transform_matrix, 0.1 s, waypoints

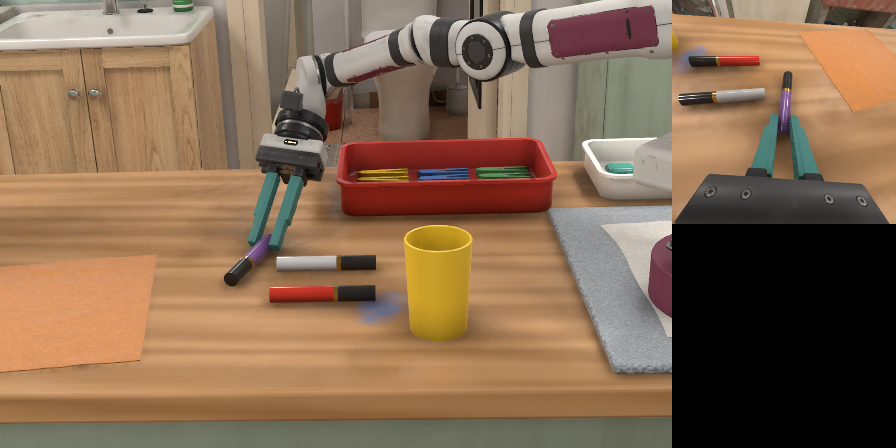R 482 236 17, -34 69 -64, 87 49 8, 16. Camera -408 908 490, 69 -61 -38, -67 -74 -4
matrix: -0.367 0.866 -0.338 0.482 0.528 0.494 0.691 0.236 0.766 0.075 -0.638 0.017; gripper: 0.016

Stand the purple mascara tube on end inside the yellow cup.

matrix: -0.367 0.866 -0.340 0.484 0.527 0.494 0.691 0.238 0.767 0.075 -0.638 0.045; gripper: 0.000
